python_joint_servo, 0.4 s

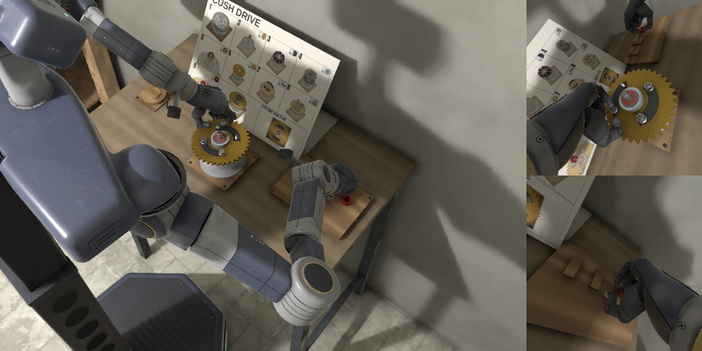R joints 64 68 -110 93 37 -44 51, 525 -265 36, 0 0 -100, 100 3 0, 9, tips 18 30 106, 18 64 108, 6 43 74, -10 40 66, -22 39 59. L joints 42 81 -114 113 40 -47 56, 425 61 99, 0 0 -100, -80 60 0, 9, tips 18 -31 107, 17 -68 110, 7 -43 74, -10 -40 66, -22 -39 59. Torso joints 661. Base. Camera -116 -685 1226, 39 40 -83, 72 -70 0
right.servo_j([1.123, 1.187, -1.918, 1.623, 0.638, -0.774, 0.882])
right.gripper.move(0.009)
right.move_thumb(0.018, 0.030, 0.106)
right.move_index(0.018, 0.064, 0.108)
right.move_middle(0.006, 0.043, 0.074)
right.move_ring(-0.010, 0.040, 0.066)
right.move_little(-0.022, 0.039, 0.059)
left.servo_j([0.736, 1.409, -1.983, 1.981, 0.690, -0.819, 0.971])
left.gripper.move(0.009)
left.move_thumb(0.018, -0.031, 0.107)
left.move_index(0.017, -0.068, 0.110)
left.move_middle(0.007, -0.043, 0.074)
left.move_ring(-0.010, -0.040, 0.066)
left.move_little(-0.022, -0.039, 0.059)
torso.move(0.661)
base.move(0.000, 0.000, 0.000)

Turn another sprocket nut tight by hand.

right.servo_j([1.121, 1.187, -1.917, 1.623, 0.638, -0.777, 0.884])
right.move_index(0.018, 0.062, 0.107)
right.move_middle(0.006, 0.043, 0.073)
right.move_ring(-0.010, 0.040, 0.065)
right.move_little(-0.021, 0.039, 0.060)
left.servo_j([0.703, 1.440, -1.970, 1.885, 0.796, -0.751, 0.889])
left.gripper.move(0.006)
left.move_thumb(0.018, -0.032, 0.106)
left.move_index(0.018, -0.062, 0.108)
left.move_ring(-0.010, -0.040, 0.065)
left.move_little(-0.021, -0.039, 0.059)
base.move(0.000, 0.000, -0.001)
